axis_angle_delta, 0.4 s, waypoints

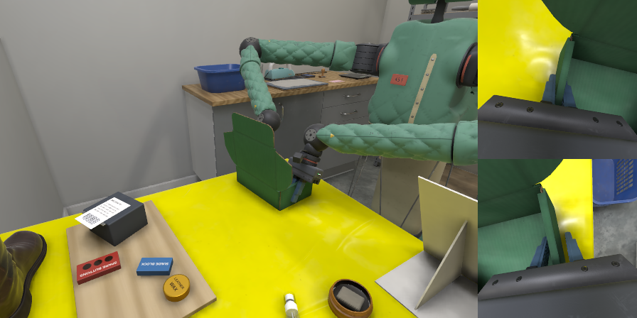R 759 -253 771, 41 0 -91, -2 -100 -1, 30. L 770 -29 778, 45 -1 -89, -2 -100 0, 9. Base. Camera 1334 440 1267, -54 -72 -44, -80 60 -1

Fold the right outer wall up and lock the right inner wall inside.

right position: 0.3 -0.1 -1.6; rotation: -0.17 -0.97 -0.18 3.8
left position: 0.0 0.0 -1.1; rotation: 0.00 -0.92 -0.39 1.1; gripper: 3.4
base: 0.0 0.0 0.0
